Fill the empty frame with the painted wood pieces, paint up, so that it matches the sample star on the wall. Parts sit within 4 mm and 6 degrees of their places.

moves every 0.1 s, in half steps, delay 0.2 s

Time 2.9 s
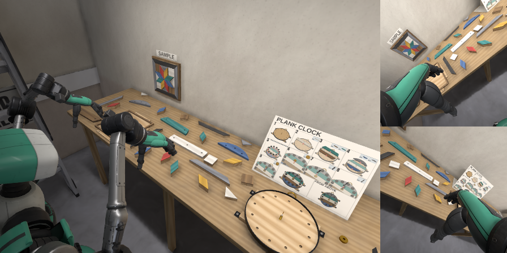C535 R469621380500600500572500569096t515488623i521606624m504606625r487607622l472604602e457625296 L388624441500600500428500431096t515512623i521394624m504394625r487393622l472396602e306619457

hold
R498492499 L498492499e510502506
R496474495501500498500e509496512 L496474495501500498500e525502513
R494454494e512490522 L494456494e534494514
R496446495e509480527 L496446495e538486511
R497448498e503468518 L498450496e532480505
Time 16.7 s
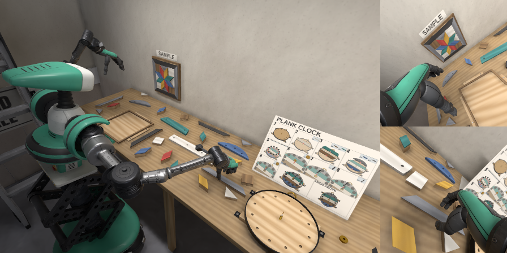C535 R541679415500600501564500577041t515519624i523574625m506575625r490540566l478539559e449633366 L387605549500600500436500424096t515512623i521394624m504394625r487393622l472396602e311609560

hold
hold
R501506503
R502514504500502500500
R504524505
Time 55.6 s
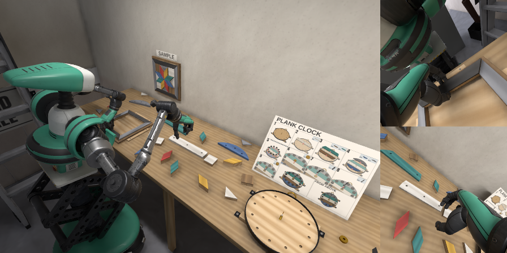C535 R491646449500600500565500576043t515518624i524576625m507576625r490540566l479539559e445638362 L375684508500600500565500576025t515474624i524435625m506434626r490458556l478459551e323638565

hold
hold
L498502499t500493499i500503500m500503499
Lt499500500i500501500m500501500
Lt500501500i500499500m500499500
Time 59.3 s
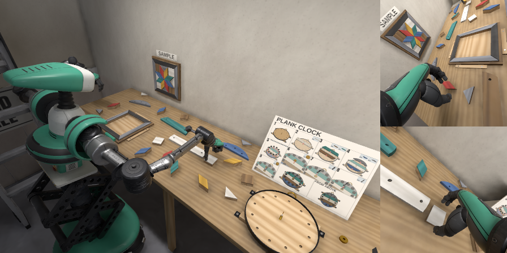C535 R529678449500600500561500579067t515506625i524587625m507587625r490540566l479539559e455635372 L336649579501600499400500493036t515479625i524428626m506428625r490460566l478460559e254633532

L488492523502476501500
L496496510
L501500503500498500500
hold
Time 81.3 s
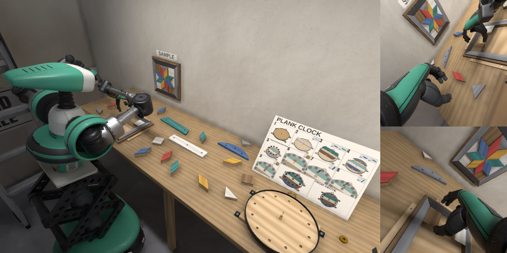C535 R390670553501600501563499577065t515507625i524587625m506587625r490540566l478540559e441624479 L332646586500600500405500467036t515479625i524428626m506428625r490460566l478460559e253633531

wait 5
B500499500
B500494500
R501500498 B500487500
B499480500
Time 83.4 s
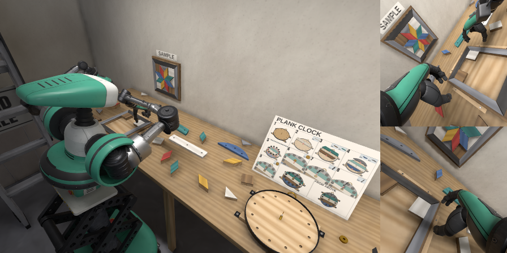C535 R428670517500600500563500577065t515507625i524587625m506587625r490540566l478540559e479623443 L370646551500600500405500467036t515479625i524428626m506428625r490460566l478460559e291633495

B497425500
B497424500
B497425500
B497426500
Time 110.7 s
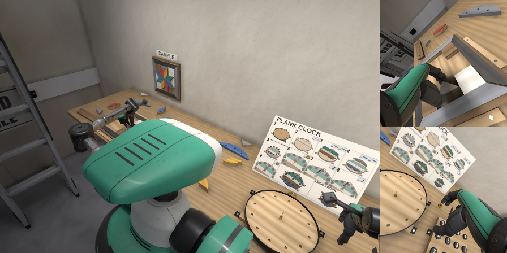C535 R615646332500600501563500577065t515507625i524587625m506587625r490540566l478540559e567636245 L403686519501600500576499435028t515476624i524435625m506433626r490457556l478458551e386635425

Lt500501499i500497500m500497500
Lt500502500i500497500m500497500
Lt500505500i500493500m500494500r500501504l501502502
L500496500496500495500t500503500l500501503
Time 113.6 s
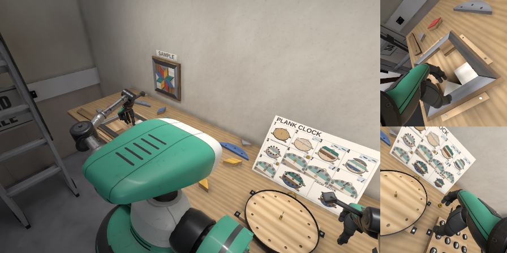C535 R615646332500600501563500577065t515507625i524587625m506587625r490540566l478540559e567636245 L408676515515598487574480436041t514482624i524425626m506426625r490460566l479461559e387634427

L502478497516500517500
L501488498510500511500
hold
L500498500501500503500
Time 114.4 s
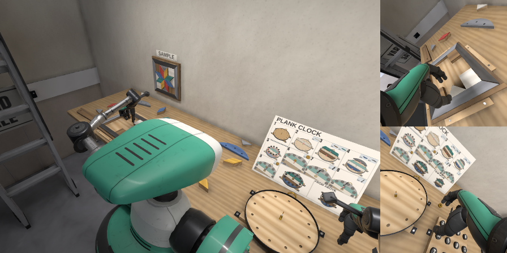C535 R615646332500600501563500577065t515507625i524587625m506587625r490540566l478540559e567636245 L408670515500600500576500435041t514482624i524425626m506426625r490460566l479461559e385633425

B499522513
B499535521
B498544528
R492494505498500499500 B498551531
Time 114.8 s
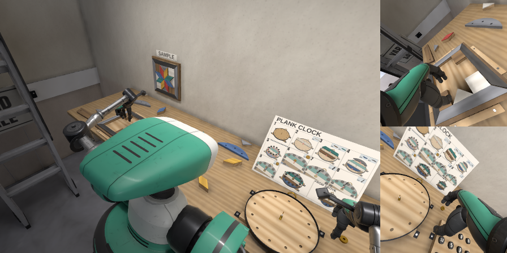C535 R611647339499600501561500579065t515507625i524587625m506587625r490540566l478540559e565636249 L399669517499600501577501437041t514482624i524425626m506426625r490460566l479461559e380633426

B497554533
B498554533
B498550532
B498544527
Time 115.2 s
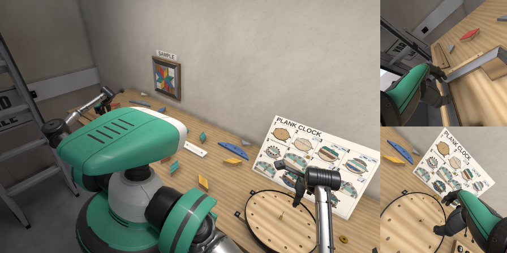C535 R591646366500600500554500584065t515507625i524587625m506587625r490540566l478540559e556636270 L364670523500600500583500444041t514482624i524425626m506426625r490460566l479461559e356633431

B498534521
B499523514
B500511508
B502510507
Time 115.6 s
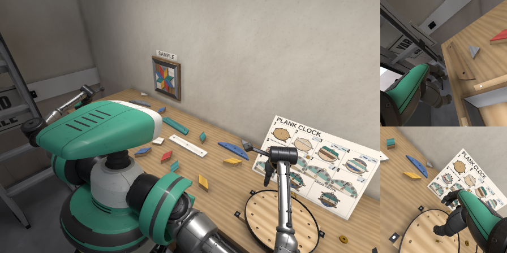C535 R574646385500600500548500588065t515507625i524587625m506587625r490540566l478540559e545636288 L337670526500600500587500450041t514482624i524425626m506426625r490460566l479461559e334633432

B504520513
B506535522
B507546530
B508555535
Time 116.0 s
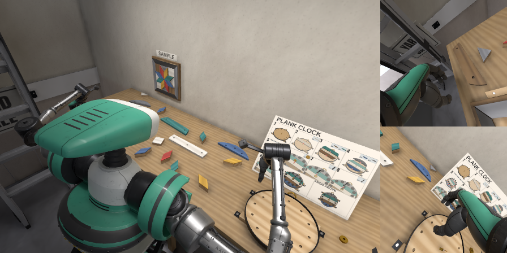C535 R570647392499600501545500589065t515507625i524587625m506587625r490540566l478540559e542636295 L328668525499600501588501453041t514482624i524425626m506426625r490460566l479461559e326633433

B509558537
B509557537
B508551534
B506542528
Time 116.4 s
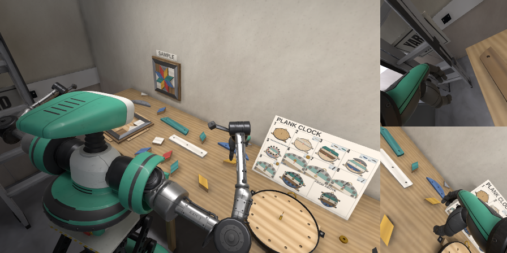C535 R545646421500600500536500593065t515507625i524587625m506587625r490540566l478540559e530636319 L290670529500600500592500462041t514482624i524425626m506426625r490460566l479461559e301633436

B505529519
B503515510
hold
hold
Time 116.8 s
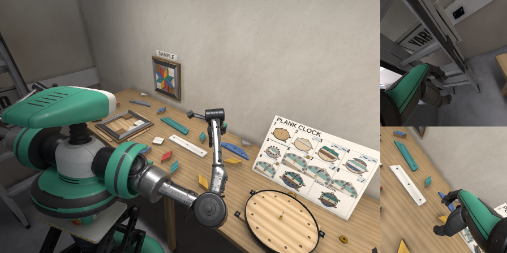C535 R526646439500600500529500596065t515507625i524587625m506587625r490540566l478540559e518636338 L265671528501600500595500469041t514482624i524425626m506426625r490460566l479461559e281633436

R504502498
hold
hold
hold
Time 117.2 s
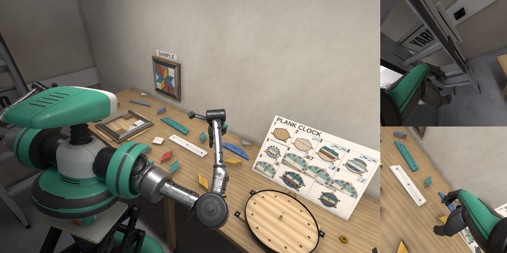C535 R528647439500600500529500596065t515507625i524587625m506587625r490540566l478540559e517636340 L266669527500600500595500469041t514482624i524425626m506426625r490460566l479461559e280633436

hold
L517498496500504500500m500499500
L533500492500508500500t501502500i500498500m500497500
L561502486500514500500
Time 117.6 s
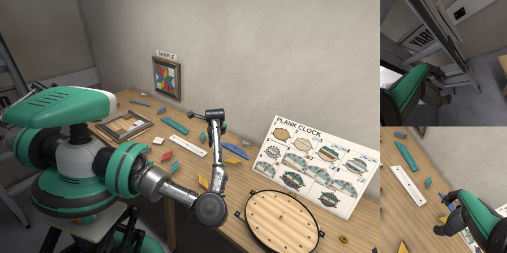C535 R527647439500600500529500596065t515507625i524587625m506587625r490540566l478540559e517636340 L266669528500600500595500469041t514482624i524425626m506426625r490460566l479461559e279633436

L590502480500520500500i500498500m500498500
L612502475500526500500t500502500i500498500m500498500
L623500472498528499500t500502500i500498500
L628502471498530499500t500503500i500497500m500497500
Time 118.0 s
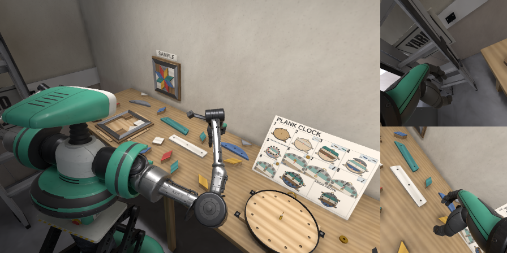C535 R527646439500600500529500596065t515507625i524587625m506587625r490540566l478540559e517636340 L281670525499600501591501458046t515483624i524423626m506423626r490460566l479461559e279633433

L630502472498530499500m500498500
L630502472498530499500t500504500i500497500m500497500
L630502472498532499500t500502500
L630502472498532499500t500504500i500496500m500496500
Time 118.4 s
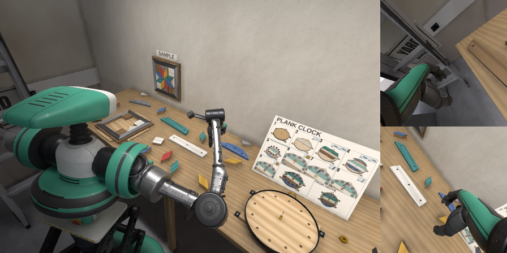C535 R527646439500600500529500596065t515507625i524587625m506587625r490540566l478540559e517636340 L307670519499600500580501440052t515486624i524420626m506420626r490460566l479461559e279633433

L630502472499530497500t500502500i500498500m500498500
L628504471498530499500t500504500i500496500m500496500
L628502471500530500500t500502500i500498500m500498500e534498568
L628504471500530500500t500503500i500497500m500497500e543498571
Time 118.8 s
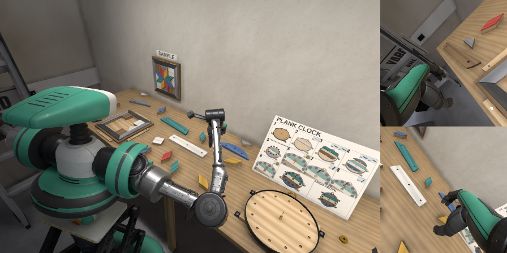C535 R527646439500600500529500596065t515507625i524587625m506587625r490540566l478540559e517636340 L334671513500600501564501424059t515490624i524417626m506416625r490460566l479461559e282633442

L630502472500530500500e550498575
L628508471498530499500t500502500i500498500m500498500
L628508471498530499500
L628510471498530499500t500501500
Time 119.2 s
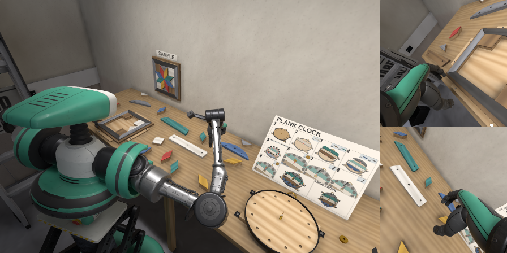C535 R527646439500600500529500596065t515507625i524587625m506587625r490540566l478540559e517636340 L361672507499600501546501411065t515493624i524413626m506413625r490460566l479461559e291634457

L627508472499530497500e586502567
L627510472501530498500e593500559
L625510471500530500500e599500553
L627510470500530500500e601502546
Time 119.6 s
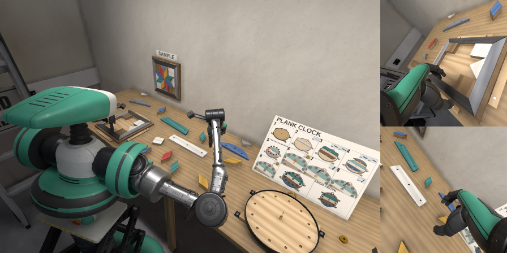C535 R527647439500600500529500596065t515507625i524587625m506587625r490540566l478540559e517636340 L388674502499600500526500404067t515494624i524412626m506412625r490460566l479461559e308634472

L627512470499530497500e605504536
L628508471499530497500e604502526
L627508472501530498500e606502518
L627510472501530498500e604502510
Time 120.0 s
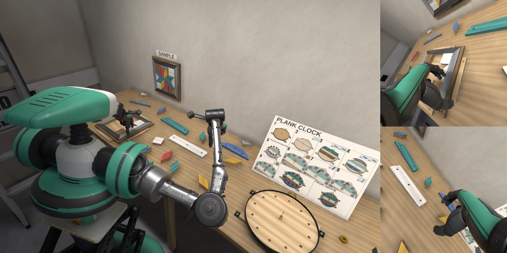C535 R527647439500600500529500596065t515507625i524587625m506587625r490540566l478540559e517636340 L414676496499600500505500400067t515494624i524412626m506412625r490460566l479461559e329635482

L625512471501530498500e599504502
L616508475501528498500e592502495
L601508477501524498500e578502492
L573506484501518498500e557502491
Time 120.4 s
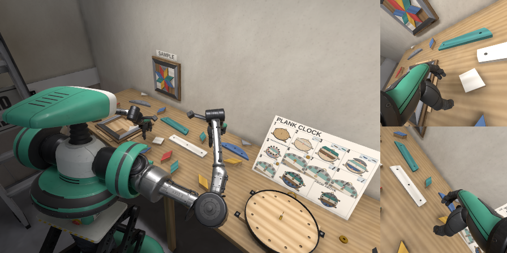C535 R527646439500600500529500596065t515507625i524587625m506587625r490540566l478540559e517636340 L441678490499600500483500401067t515494624i524412626m506412625r490460566l479461559e352635485

L547502492499512497500e535500493
L523500497
L506500501501502498500
L499498502
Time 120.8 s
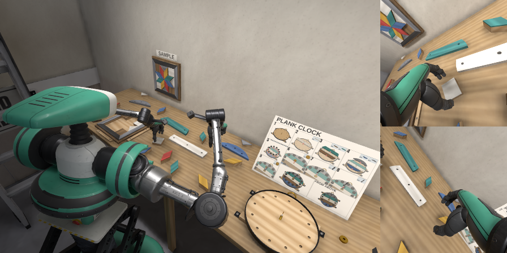C535 R527647439500600500529500596065t515507625i524587625m506587625r490540566l478540559e517636340 L455680487499600500472500404067t515494624i524412626m506412625r490460566l479461559e365635483

hold
hold
hold
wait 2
L497498501
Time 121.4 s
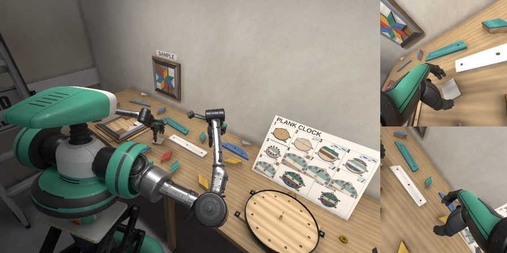C535 R527646439500600500529500596065t515507625i524587625m506587625r490540566l478540559e517636340 L455680487500600500472500404067t515494624i524412626m506412625r490460566l479461559e366635483

hold
hold
L500500500
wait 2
L500504500
L498508499
L498518499
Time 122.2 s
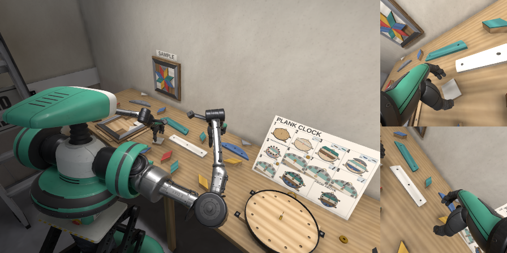C535 R527646439500600500529500596065t515507625i524587625m506587625r490540566l478540559e517636340 L455680487500600500472500404067t515494624i524412626m506412625r490460566l479461559e365635483

L499524497498498499500
L499528497
L498526499t500497500i500502500m500503500
L498520499t500495500i500504500m500505500
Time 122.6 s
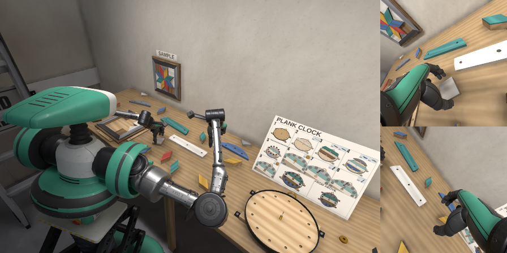C535 R527646439500600500529500596065t515507625i524587625m506587625r490540566l478540559e517636340 L455684487500600500472500404067t515494624i524412626m506412625r490460566l479461559e365637483

L498514499t500495500i500504500m500505500
Lt500495500i500505500m500505500
Lt500496500i500505500m500505500
Lt500496500i500505500m500505500
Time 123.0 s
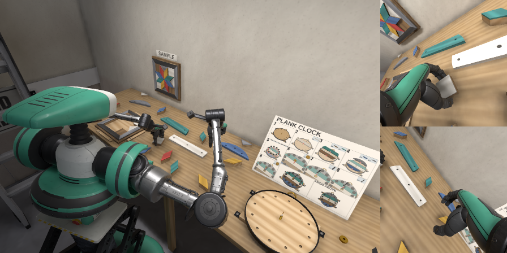C535 R527646439500600500529500596065t515507625i524587625m506587625r490540566l478540559e517636340 L455688487500600500473500404058t515489624i524416626m506417626r490460566l479461559e365639483

Lt500501500i500505500m500501500
Lt500498500i499501500m500501500
Lt500492500i499502500m500503499r500500498l500499499
Lt501487499i499503500m500505499r500500497l501500497
Li500505499m500506498r500500497l501500497
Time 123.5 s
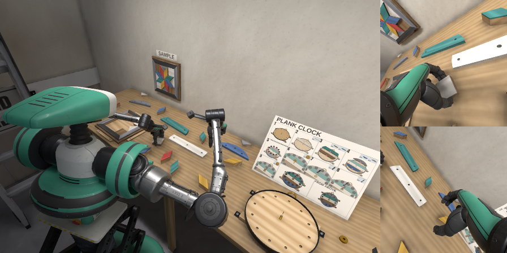C535 R527646439500600500529500596065t515507625i524587625m506587625r490540566l478540559e517636340 L455688487500600500473500404053t515489624i524421626m506420626r490460566l479461559e365639483

Lt501488498i500507499m500507498r500500497l501499497
Lr500500497l501499498
L500498500r500500497l500500498
L500490500t500487499r500500497l500500498
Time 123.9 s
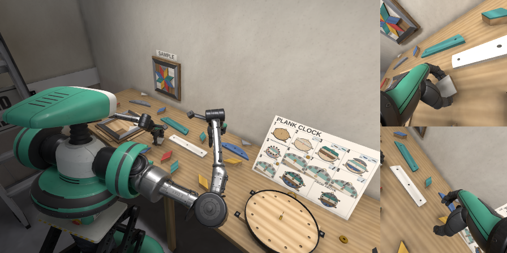C535 R527646439500600500529500596065t515507625i524587625m506587625r490540566l478540559e517636340 L455688487500600500473500404051t515487624i524421625m506421625r490460562l479461556e365639483

L498478499
L496462500m500506499r500499498l500499498
L491450504
L472448515500504500500e468472506
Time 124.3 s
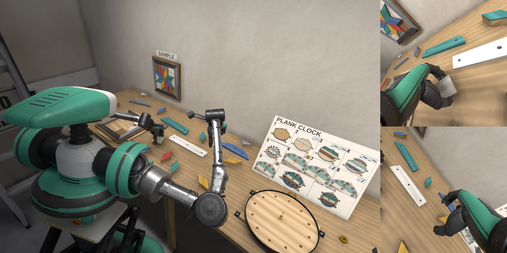C535 R527647439500600500529500596065t515507625i524587625m506587625r490540566l478540559e517636340 L455686487500600500473500404051t515487624i524421625m506421625r490460559l479460553e365639483

L447452529500508500500r500499498l500499499e440474510
L419464544500514500500e405486510
L397476557500516500500e379496503
L386482564500518500500r499498499e367500491
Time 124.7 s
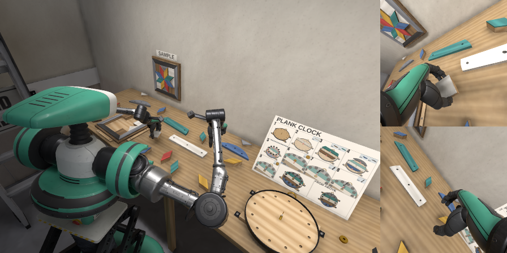C535 R528647439500600500529500596065t515507625i524587625m506587625r490540566l478540559e517636340 L449676490500600500470500405051t515487624i524421625m506421625r490459557l478459552e358634484

L383486564499518502500e365502478
L383492564499518502500e370506467
L385496565500518500500e379508456
L385506565500518500500e389510448
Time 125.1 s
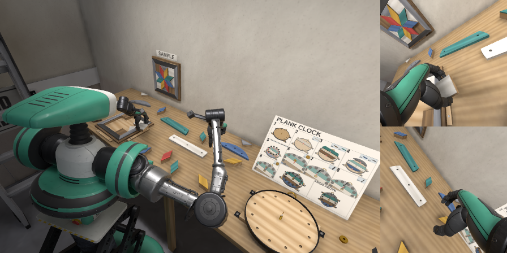C535 R527646439500600500529500596065t515507625i524587625m506587625r490540566l478540559e517636340 L426672502500600500458500409051t515487624i524421625m506421625r490457556l478458551e331633483

L384512567500518500500e397508442
L383522564500518500500e415510440
L386524564500518500500e426508441
L393522559500516500500
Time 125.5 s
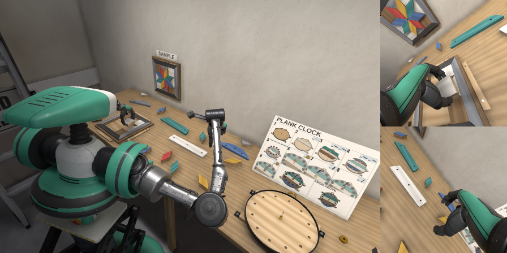C535 R527646439500600500529500596065t515507625i524587625m506587625r490540566l478540559e517636340 L402673515500600500447500415051t515487624i524421625m506421625r489457556l478458551e308635472

L405520552500514500500
L431514540500512500500
L455510527500508500500
L478504512
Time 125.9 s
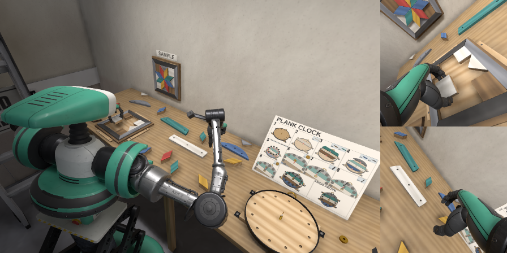C535 R527646439500600500529500596065t515507625i524587625m506587625r490540566l478540559e517636339 L380677527500600500437500422051t515487624i524421625m506421625r489457556l478458551e295637461

L493500503502500501500
hold
hold
Lt502487498
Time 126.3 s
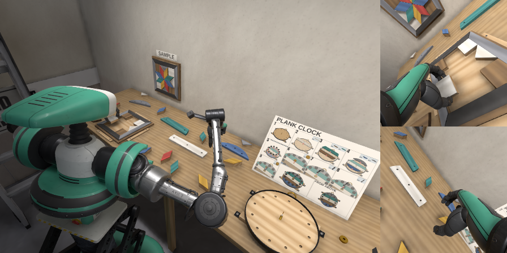C535 R527646439500600500529500596065t515507625i524587625m506587625r490540566l478540559e517636339 L374679531500600500434500425051t515487624i524421625m506421625r489457556l478458551e293637459

L500500500
hold
hold
L497502498499500497500
